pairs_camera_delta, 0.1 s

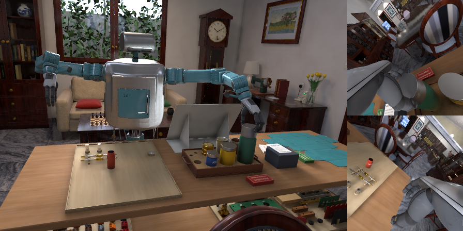R -588 -68 1186, -6 96 28, 23 29 -93, 67, tips 16 6 124, 24 87 125, 7 88 126. L 363 56 1166, -5 96 28, -58 -25 77, 64, tips 14 -9 124, 24 -88 125, 6 -88 125. Base. Camera 1391, 6 -96 -28

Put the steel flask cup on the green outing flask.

R: position x=+0 y=+0 z=+0 grip=+1 thumb thumb_x=+0 thumb_y=-1 thumb_z=+0 index index_x=+0 index_y=+0 index_z=+0 middle middle_x=+0 middle_y=+0 middle_z=+0 | L: position x=-1 y=-4 z=+0 rotation rx=+0.1 ry=+0.2 rz=+0.0 grip=-14 thumb thumb_x=+4 thumb_y=-41 thumb_z=-10 index index_x=-2 index_y=+23 index_z=-2 middle middle_x=+0 middle_y=+22 middle_z=-5 | base forward=+0 left=+0 turn_left=+0.0
